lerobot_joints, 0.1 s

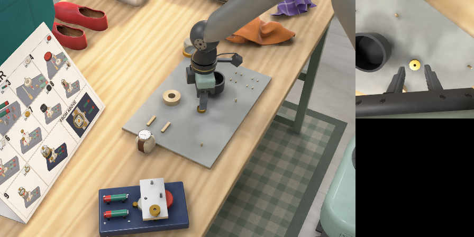R joints 6 34 9 106 -9 40 -28, 546 5 55, 1 -1 -100, -58 81 -1, 38. Torso joints 514. Base. Camera 121 909 1027, 33 -60 -73, -87 -49 0
{"j1.pos": 6.5, "j2.pos": 34.1, "j3.pos": 9.2, "j4.pos": 105.9, "j5.pos": -8.7, "j6.pos": 40.3, "j7.pos": -27.8, "grip.pos": 35, "t1.pos": 513.8, "forward.pos": 0.0, "left.pos": 0.0, "turn_left.pos": 0.0}

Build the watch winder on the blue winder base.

{"j1.pos": 7.1, "j2.pos": 34.2, "j3.pos": 10.0, "j4.pos": 105.9, "j5.pos": -9.4, "j6.pos": 40.3, "j7.pos": -30.4, "grip.pos": 35, "t1.pos": 513.8, "forward.pos": 0.0, "left.pos": 0.0, "turn_left.pos": 0.0}
